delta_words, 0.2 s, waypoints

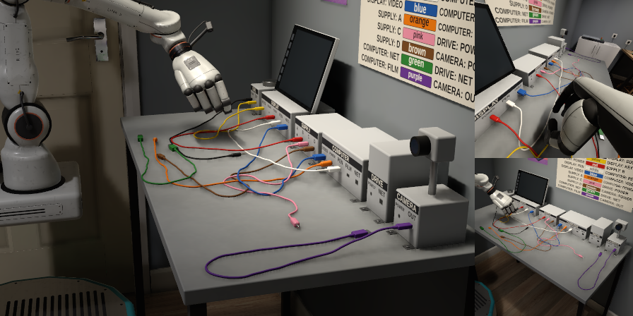R -39 452 1799, 39 91 15, 33 1 -94, 6, tips 24 47 154, 25 86 157, 9 61 105, -14 57 94, -31 56 84. Base. Camera 1327, 0 31 95, 100 1 0

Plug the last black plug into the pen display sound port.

R down 12 near 110 tipnear 1 close 1t500500500i501499500m500500500r500501499l500500500 B500500500
